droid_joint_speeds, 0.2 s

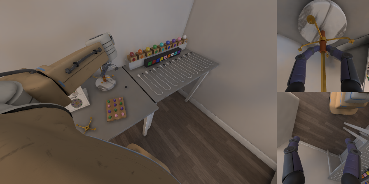R joints -22 139 31 114 -68 38 55, 340 -376 302, 0 0 -100, 0 100 0, 126, tips 0 -74 146, 0 74 147. L joints 91 8 110 46 57 36 -129, 433 592 104, -20 43 -88, -91 -41 0, 14, tips 0 16 146, 0 -15 146. Torso joints 482. Base. Head 32 50. Camera 88 41 586, 54 34 -77, 53 -85 0

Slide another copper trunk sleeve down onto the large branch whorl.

[0.00, 0.00, 0.00, 0.00, 0.00, 0.00, 0.00, 0.00, 0.000, 0.000, 0.000, 0.000, 0.000, 0.000, 0.00, 0.00, 0.00, 0.00, 0.00, 0.00, 0.00, 1.00, 0.000, 0.011, 0.003, 0.000, -0.030, 0.010, 0.000, 0.000, 0.000, 0.00, 0.00, 0.00]
